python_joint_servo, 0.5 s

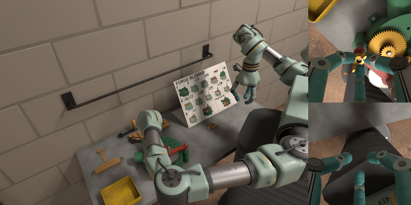R joints 112 24 -70 134 -94 117 55, 264 -80 320, 0 0 -100, -93 -37 0, 29, tips 0 -23 146, 20 11 146, -20 11 146. L joints 89 51 -88 98 -129 111 -23, 516 302 139, 3 2 -100, 83 -56 1, 13, tips 0 15 146, 13 -9 146, -11 -6 146. Torso joints 269. Base. Camera 128 725 876, 51 -62 -59, -81 -57 -10
right.servo_j([1.960, 0.419, -1.216, 2.346, -1.649, 2.044, 0.954])
right.gripper.move(0.029)
right.move_thumb(0.000, -0.023, 0.146)
right.move_index(0.020, 0.011, 0.146)
right.move_middle(-0.020, 0.011, 0.146)
left.servo_j([1.556, 0.883, -1.536, 1.710, -2.247, 1.941, -0.404])
left.gripper.move(0.013)
left.move_thumb(0.000, 0.015, 0.146)
left.move_index(0.013, -0.009, 0.146)
left.move_middle(-0.011, -0.006, 0.146)
torso.move(0.269)
base.move(0.000, 0.000, 0.000)

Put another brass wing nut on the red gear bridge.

left.servo_j([1.546, 0.873, -1.535, 1.664, -2.217, 1.943, -0.439])
left.gripper.move(0.000)
left.move_thumb(-0.001, 0.008, 0.143)
left.move_index(0.006, -0.003, 0.141)
left.move_middle(-0.005, -0.002, 0.143)
